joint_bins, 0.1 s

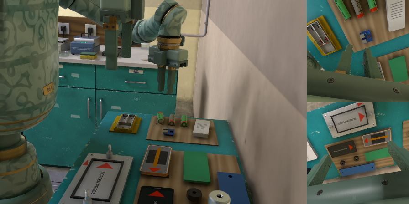R joints 105 43 -88 122 -118 114 -138, 384 -154 278, 0 0 -100, 0 100 0, 110. L joints 60 27 -57 103 115 -140 -7, 454 127 137, -1 0 -100, 84 -54 0, 22. Torso joints 350. Base. Camera 537 -773 406, -12 94 -33, 99 14 5

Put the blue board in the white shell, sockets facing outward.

128 128 128 128 128 128 128 255 123 124 132 121 119 131 82 52 128 128 128 128
